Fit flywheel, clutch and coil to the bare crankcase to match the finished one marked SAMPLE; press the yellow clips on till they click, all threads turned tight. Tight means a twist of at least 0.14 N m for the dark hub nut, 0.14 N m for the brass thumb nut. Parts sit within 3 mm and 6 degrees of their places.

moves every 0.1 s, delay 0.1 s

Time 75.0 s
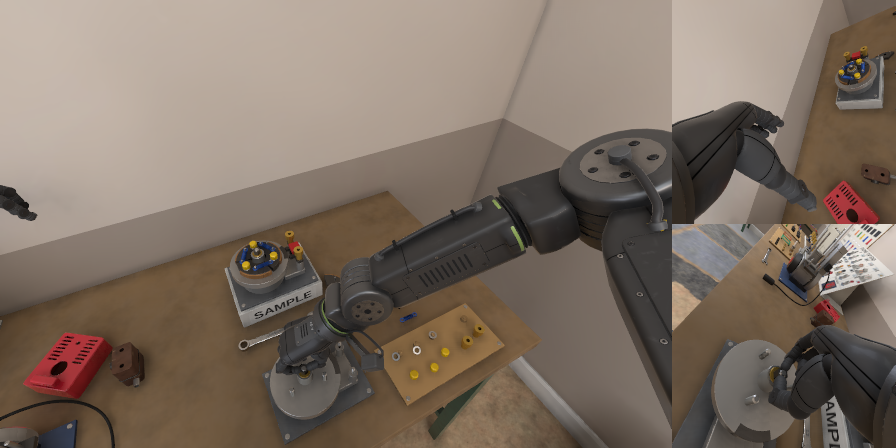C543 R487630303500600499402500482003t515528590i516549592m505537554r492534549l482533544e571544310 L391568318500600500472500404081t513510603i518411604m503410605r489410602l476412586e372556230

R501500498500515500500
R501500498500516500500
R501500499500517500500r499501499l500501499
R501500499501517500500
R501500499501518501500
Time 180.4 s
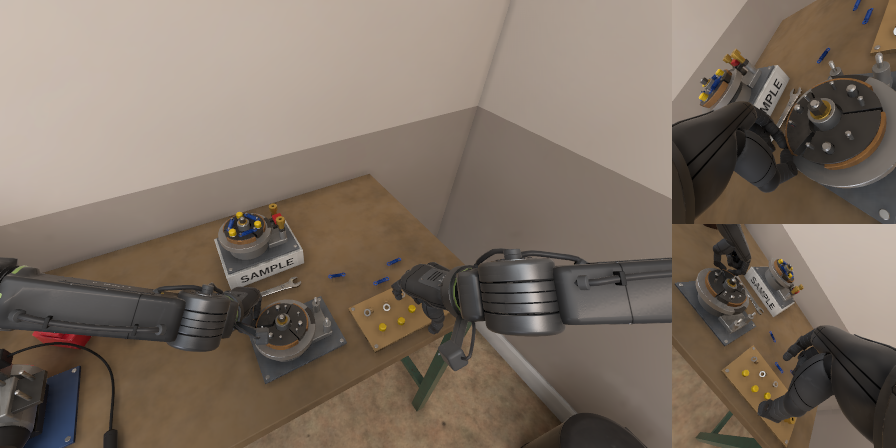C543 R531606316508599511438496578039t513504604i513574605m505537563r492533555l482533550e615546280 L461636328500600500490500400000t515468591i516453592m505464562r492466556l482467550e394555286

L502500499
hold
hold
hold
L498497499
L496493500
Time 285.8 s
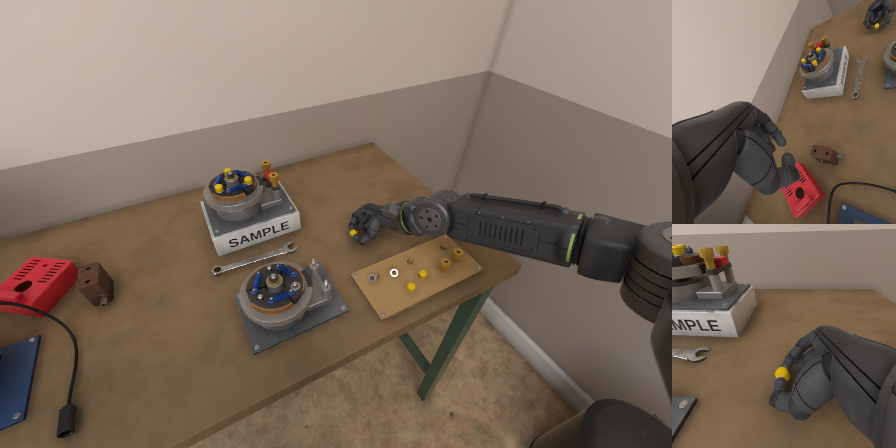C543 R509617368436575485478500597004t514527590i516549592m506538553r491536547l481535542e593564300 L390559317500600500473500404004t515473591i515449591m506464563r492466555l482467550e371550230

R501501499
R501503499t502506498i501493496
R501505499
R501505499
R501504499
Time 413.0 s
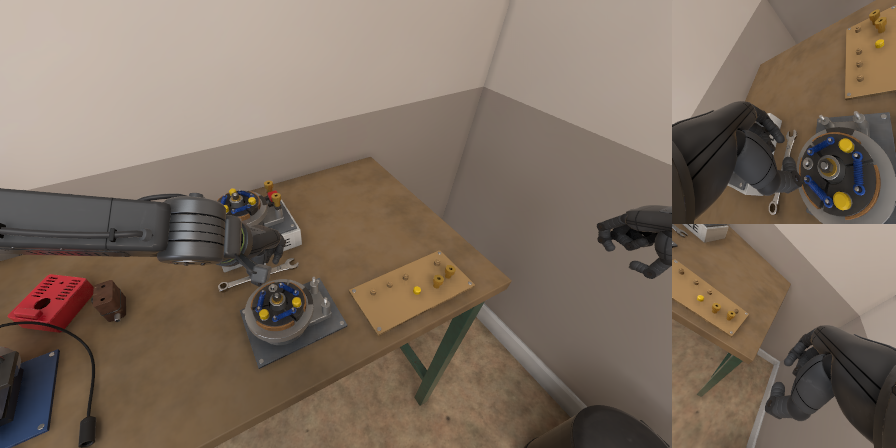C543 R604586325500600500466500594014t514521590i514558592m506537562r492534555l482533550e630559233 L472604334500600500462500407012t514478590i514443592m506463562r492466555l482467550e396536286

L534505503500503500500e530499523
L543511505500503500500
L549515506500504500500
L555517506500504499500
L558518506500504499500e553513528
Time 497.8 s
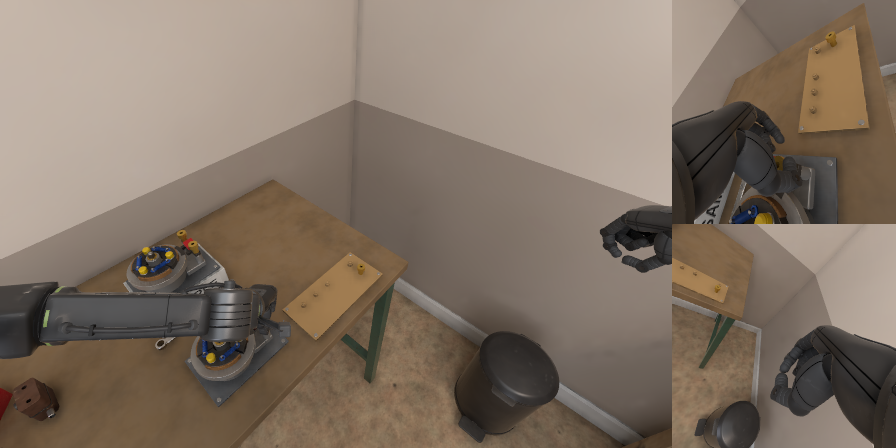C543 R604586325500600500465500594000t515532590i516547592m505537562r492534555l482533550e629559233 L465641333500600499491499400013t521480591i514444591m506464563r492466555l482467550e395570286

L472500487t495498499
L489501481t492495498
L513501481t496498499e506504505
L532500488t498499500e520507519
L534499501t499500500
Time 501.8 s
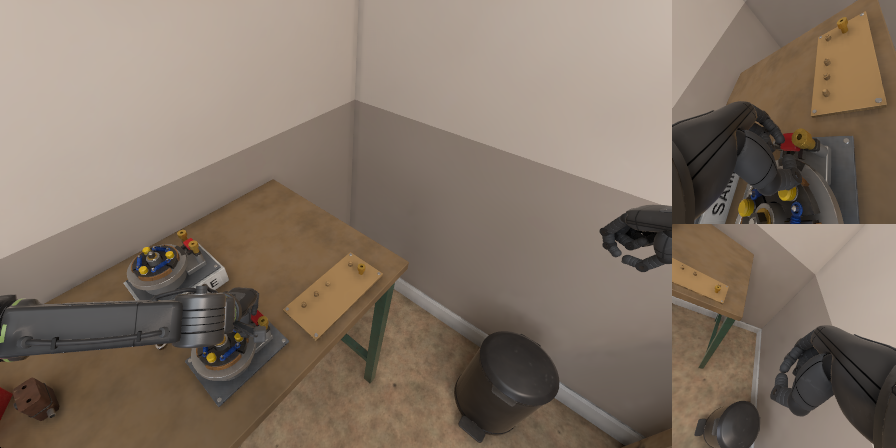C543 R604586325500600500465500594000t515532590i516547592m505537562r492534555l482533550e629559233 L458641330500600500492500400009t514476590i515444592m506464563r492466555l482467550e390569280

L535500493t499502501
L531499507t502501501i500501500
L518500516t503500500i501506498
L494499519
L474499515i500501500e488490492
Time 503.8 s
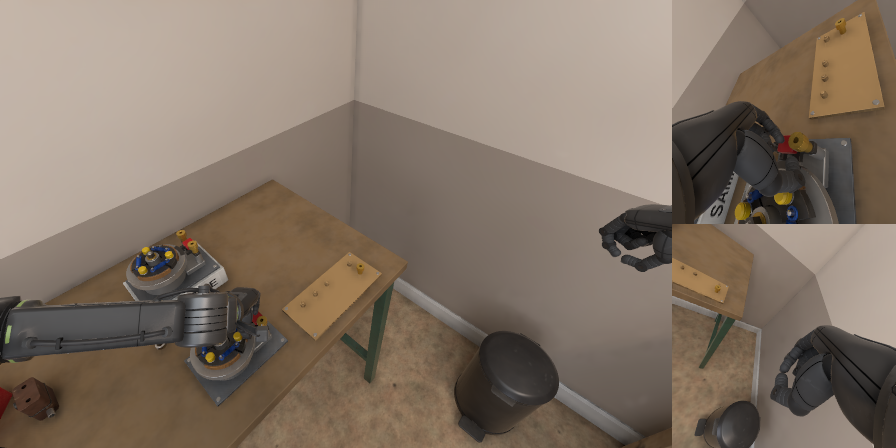C543 R604586325500600500465500594000t515532590i516547592m505537562r492534555l482533550e629559233 L458641331500600500491500400012t516478591i514444591m506464563r492466555l482467550e390570281

L536499494t498499500e524508522
L532499507e524505522
L526499516t501500500
L498499519
L475499515
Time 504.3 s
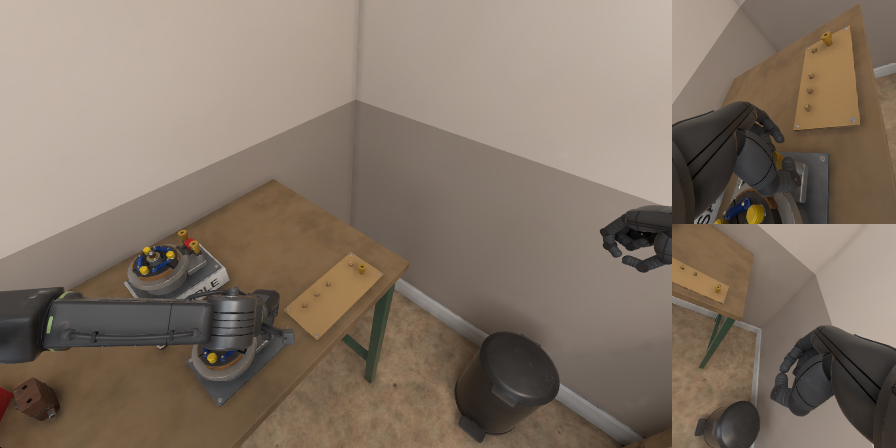C543 R604586325500600500465500594000t515532590i516547592m505537562r492534555l482533550e629559233 L467642332500600499491499400011t514477590i514443592m506464563r492466555l482467550e396571287

L463500503
L464500491
L478501482t490499500
L496501479t486497499
L522500484e513506512
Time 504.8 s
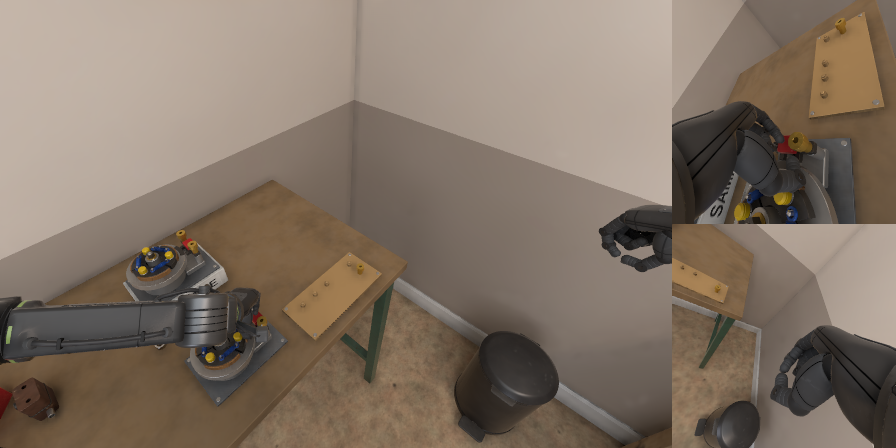C543 R604586325500600500465500594000t515532590i516547592m505537562r492534555l482533550e629559233 L458642330500600500492500400012t516478591i514444592m506464563r492466555l482467550e390570281

L536499494t499500500e524507523
L532499508
L521500516t501500500
L494499519
L473499515
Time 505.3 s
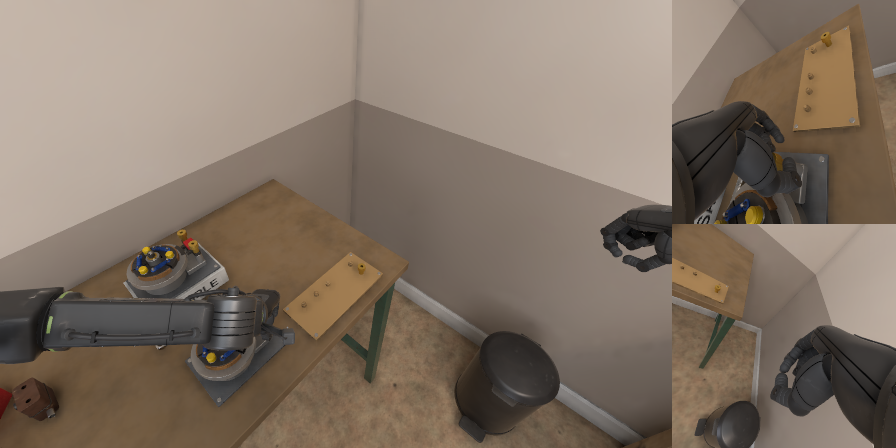C543 R604586325500600500465500594000t515532590i516547592m505537562r492534555l482533550e629559233 L468642332500600499491499400012t514478590i514443592m506464563r492466555l482467550e397572287

L463499503
L466499493
L484501490e490496491
L504501493t488495498
L516500495t496498499
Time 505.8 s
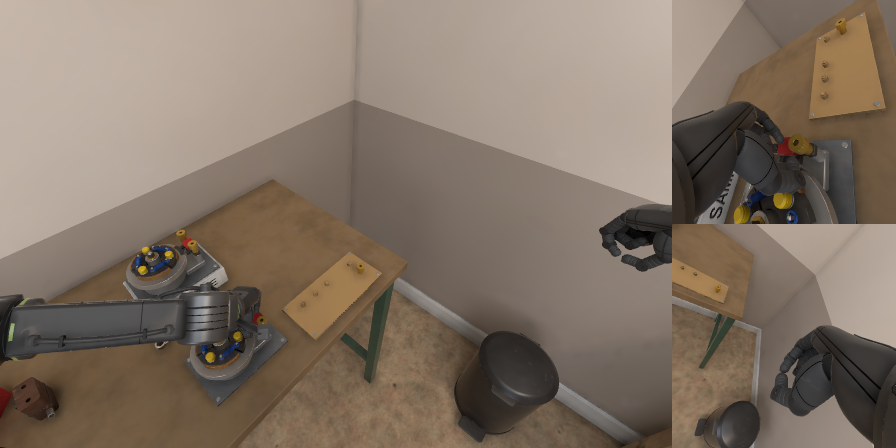C543 R604585325500600500465500594000t515532590i516547592m505537562r492534555l482533550e629559233 L459641332500600500492500400012t516479591i514444592m506464563r492466555l482467550e391570281

L514499497t499499500
hold
Lt501500500
hold
hold
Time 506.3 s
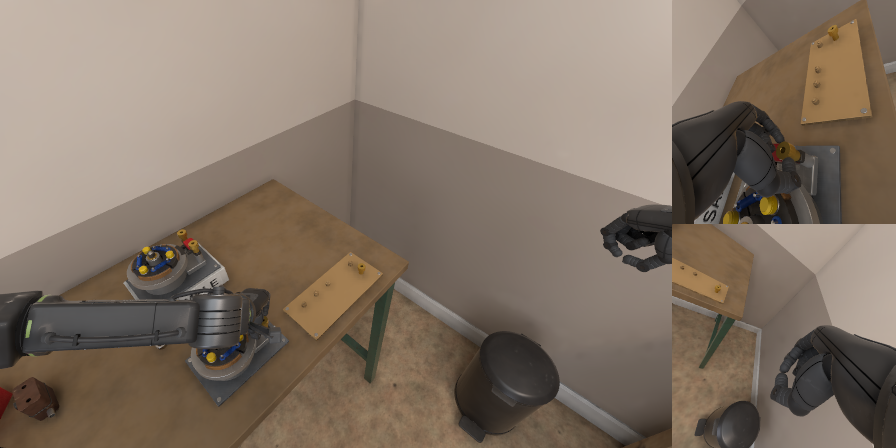C543 R604586325500600500465500594000t515532590i516547592m505537562r492534555l482533550e629559233 L463641331500600500491500400011t514478590i514444592m506464563r492466555l482467550e394571284

Lt501500500
hold
hold
L500500500
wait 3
L499499499500495500500t501499500
L500498499500490500500
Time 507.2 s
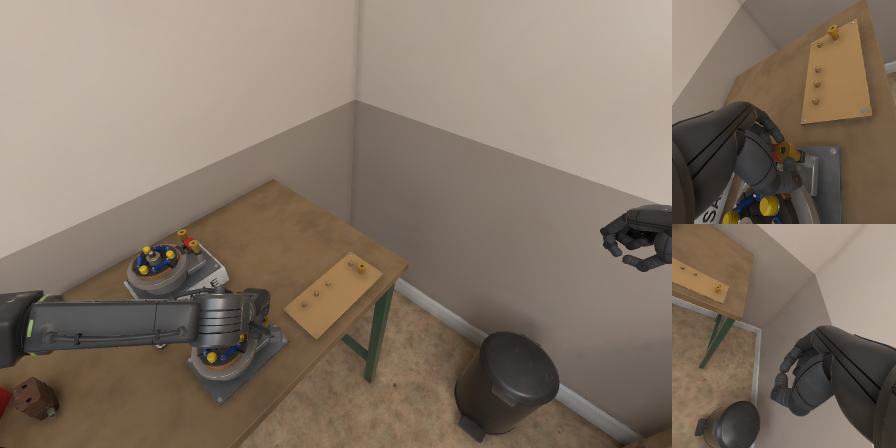C543 R604586325500600500465500594000t515532590i516547592m505537562r492534555l482533550e630559233 L464642331500600500491500400012t514478591i514444592m506464563r492466555l482467550e394571284

L500498499500487500500
L500498499500486500500
L500498499t500498500
hold
L499499499500498500500
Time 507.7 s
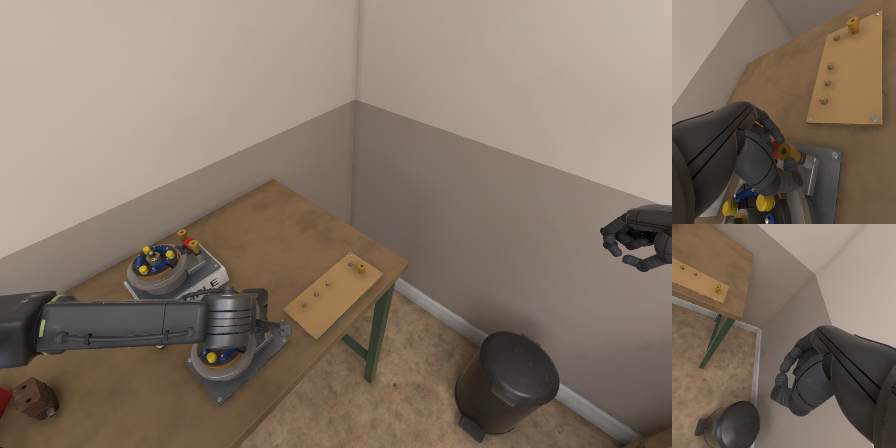C543 R604586325500600500465500594000t515532590i516547592m505537562r492534555l482533550e629559233 L464641331500600499507499400012t515478591i514444592m506464563r492466555l482467550e396573285

Lt500498499
hold
hold
Lt500500499i501505500
hold
Li501505500
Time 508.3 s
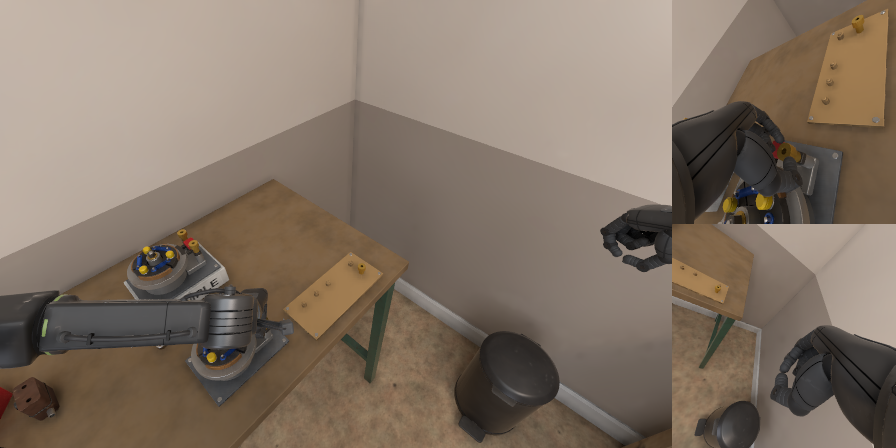C543 R604586325500600500465500594000t515532590i516547592m505537562r492534555l482533550e629559233 L464641331500600499509499400010t515478591i515446592m506464563r492466555l482467550e396573285

Li500505500
Lt500496499i500503499
Lt501488495i502510494m500500498r500500498l501500498
Lt502481491i504516489m500500497
Lt502479489i504518487r500500497
Lt501481491i503516489m500500497l501500498
Lt501486493i503512492m500500497r500500498
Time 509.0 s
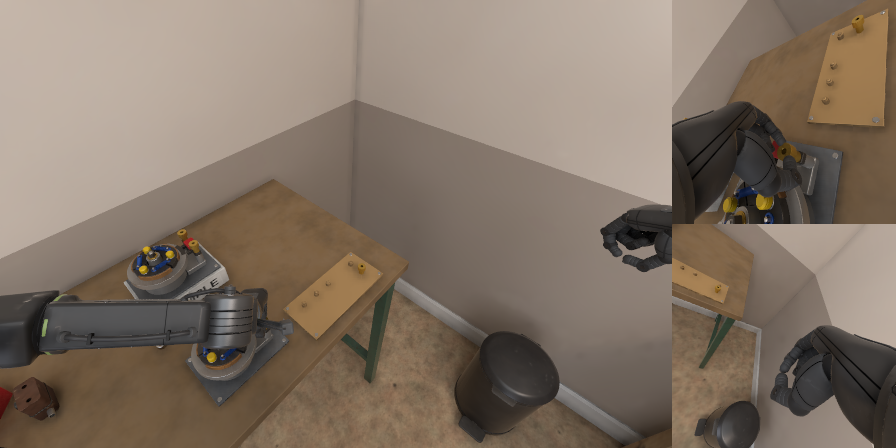C543 R604586325500600500465500594000t515532590i516547592m505537562r492534555l482533550e629559233 L464641331500600499509499400007t515476591i515449592m506464560r492466553l482467548e396573285

L500500500r500500498l500500498
Lt500485492i501514491m500500497r500500498l500500498
Lt501483491i498515490r500500498
Lt503481490i499516489m500500497r500500498l500500498
Lt506480488i503518487r500500498
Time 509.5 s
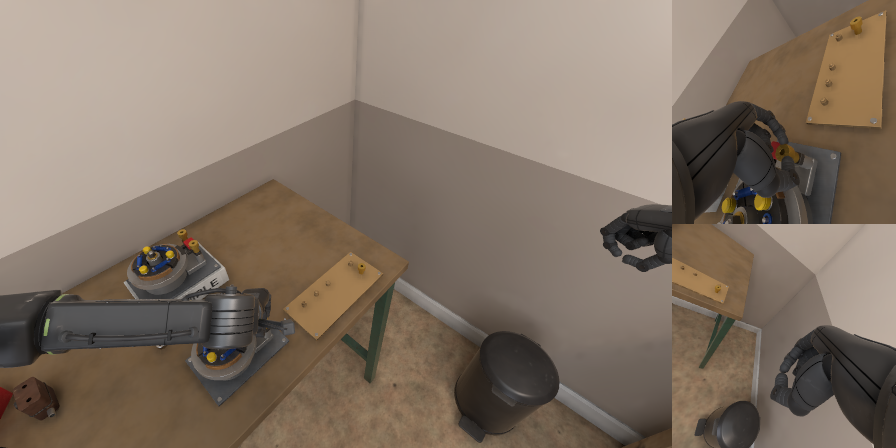C543 R604586325500600500465500594000t515532590i516547592m505537562r492534555l482533550e629559233 L464641331500600499508499400007t511476591i516449592m506464555r492466550l482467545e396573286

L495500500m500499498r500499498l500499499
L495500500500500500500i504518487l500499499
L495500500500504500500
L495500500500508500500
L495500500501512500500
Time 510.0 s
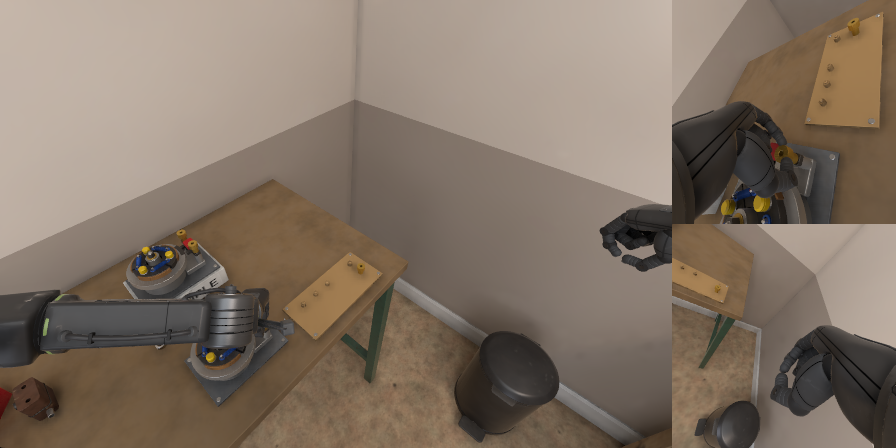C543 R604586325500600500465500594000t515532590i516547592m505537562r492534555l482533550e629559233 L464641331500600499505499400007t512476591i515449592m506463553r492466548l482466543e395572285

L496500500501513500500r500499499l500499499
L496500501501513500500e494491497
L496500501500513500500
L496500501500514500500
L496500501500514500500
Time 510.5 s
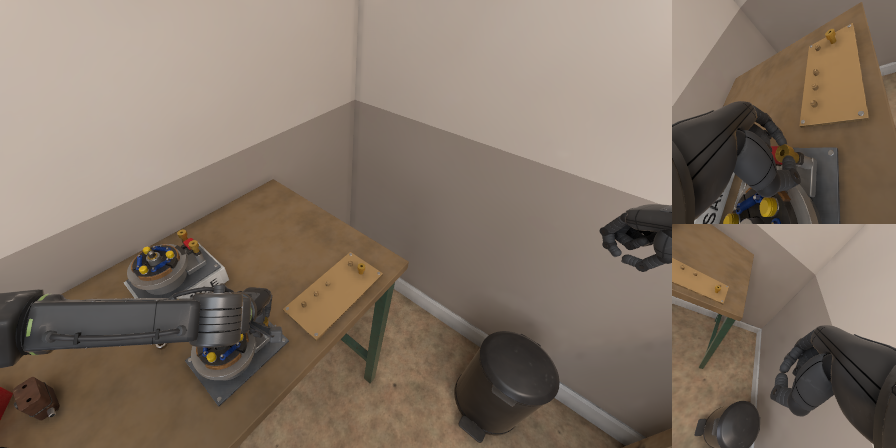C543 R604586325500600500465500594000t515532590i516547592m505537562r492534555l482533550e629559233 L464641331500600499488499401008t514476591i515449592m506463553r492465547l482465543e393570284

L497500501501514500500
L497500501501513500500
L497500501500514500500
L497500501500514500500
L498500501500514500500
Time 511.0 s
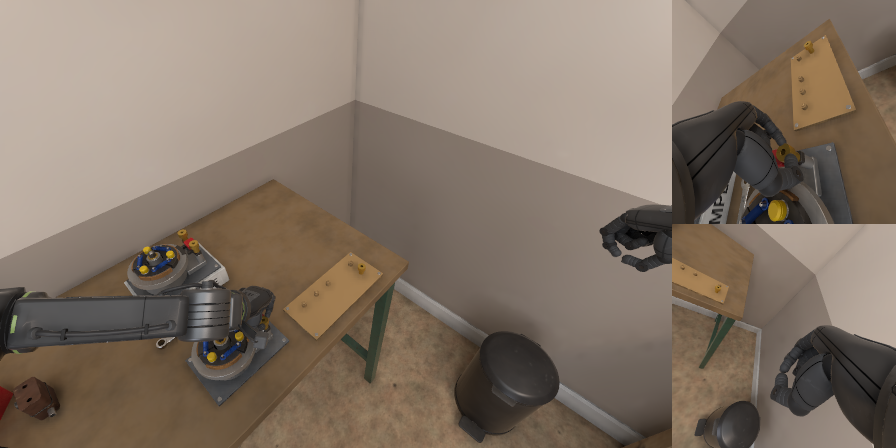C543 R604586325500600500465500594000t515532590i516547592m505537562r492534555l482533550e629559233 L464641331500600499466499406007t518476591i515449592m506463553r492465547l482465543e391567282

L498500500501514500500
L498500500501514500500
L499500500500514500500
L499500500500514500500
L499500500500514500500e501487504
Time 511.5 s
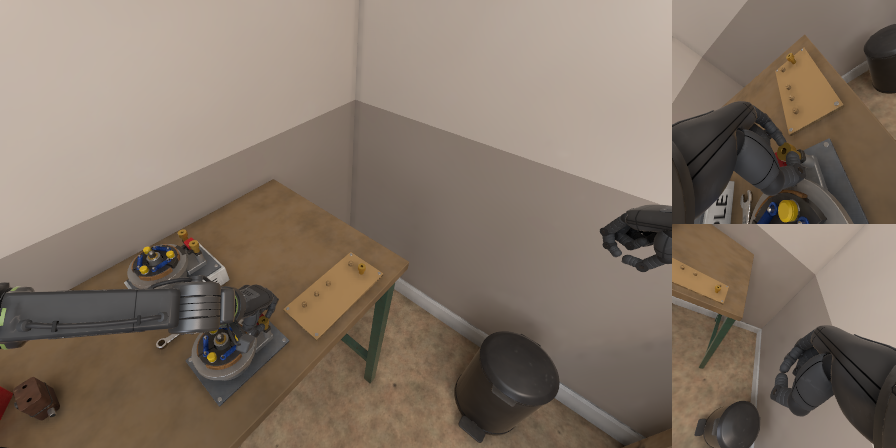C543 R604586325500600500465500594000t515532590i516547592m505537562r492534555l482533550e630559233 L464641331499600500448499415006t521475590i515449592m506463553r492465547l482465543e390564282

L499500500500514500500t496481489r499499500
L499500500500514500500
L499500500500514500500
L499500500500514500500
L499499500500510499500t493482489
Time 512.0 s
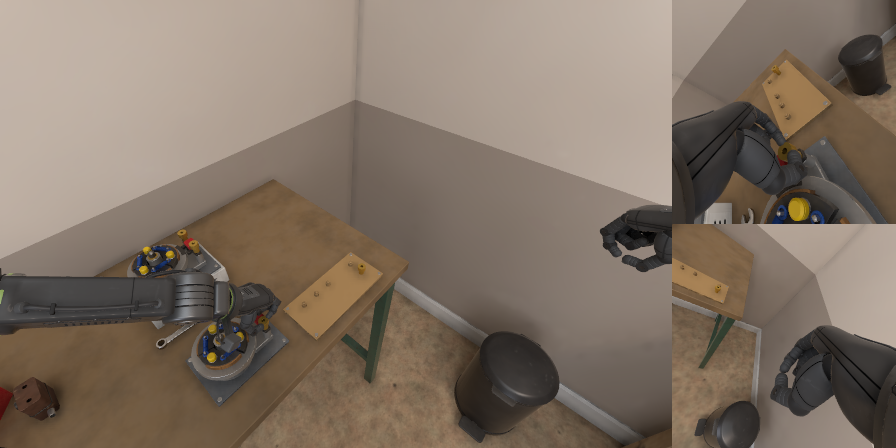C543 R604586325500600500465500594000t515532590i516547592m505537562r492534555l482533550e629559233 L464641331499600500432499427006t522474590i515449592m506463553r491464547l482465543e391559284

hold
hold
hold
hold
L499500499500500500500
Lt491482489i504518487
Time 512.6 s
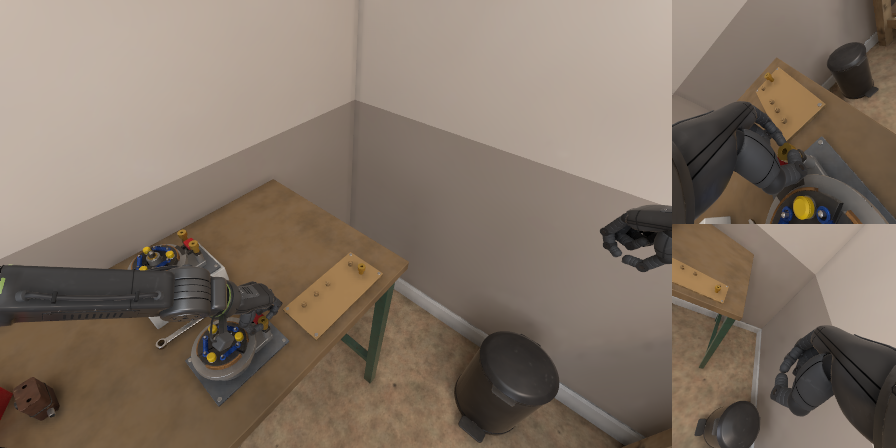C543 R604586325500600500465500594000t515532590i516547592m505537562r492534555l482533550e629559233 L464641331500600499427499431006t522474590i515449592m506463553r491464547l482465543e391557284

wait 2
L498500500
hold
Lt497491496i502511494
Lt501500500i500501500
Lt500501500i500499500
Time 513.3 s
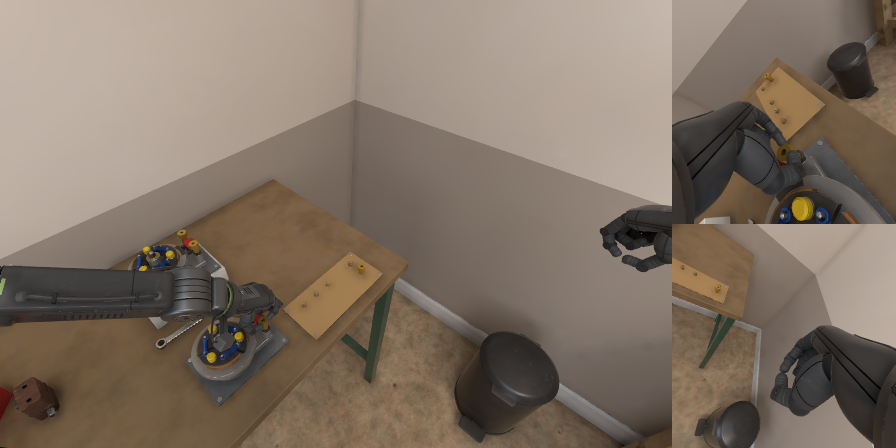C543 R604586325500600500465500594000t515532590i516547592m505537562r492534555l482533550e629559233 L464641331500600499427499431006t521474591i515449592m506463553r491464547l482465543e391558285

Lt500502500i500498500
Lt499502500i500497500
Lt499503500i500497500
Lt496505500i499495500m500501503r500502502l500501503
Lt495502500m500500505r500502503
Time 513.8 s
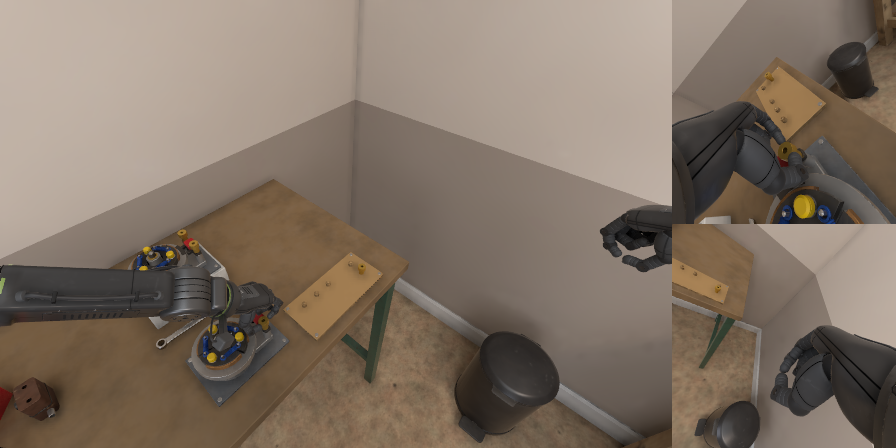C543 R604586325500600500465500594000t515532590i516547592m505537562r492534555l482533550e630559233 L464641331500600499427499431010t522477591i515446592m506463553r491464547l482465543e392557284

Lt495501500m500500505r500502506l501502505
Lt496499500m500500505l501500503
Lm500500504l500500503
Lm500500503r500500502l500500501
Ll500501502
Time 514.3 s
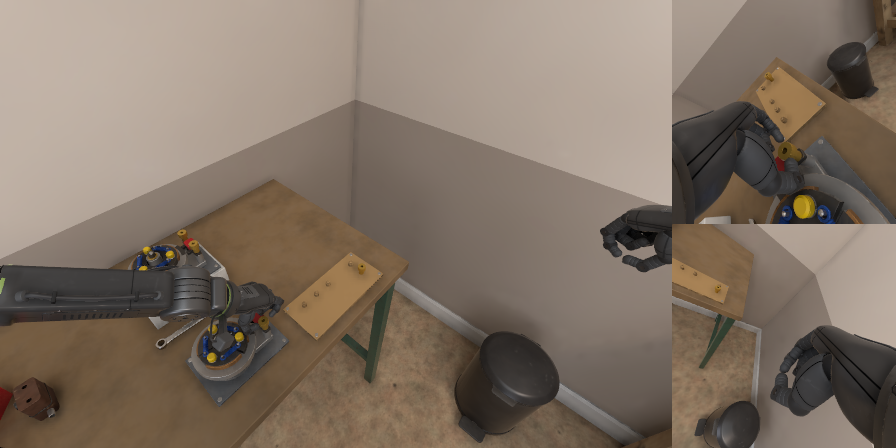C543 R604586325500600500465500594000t515532590i516547592m505537562r492534555l482533550e630559233 L464641331500600499427499431014t515479591i514442592m506463561r491466554l482467548e392557284

Lr500500502l501500501
Lm500500501l501500501
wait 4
L500499498500501500500
hold
hold
hold
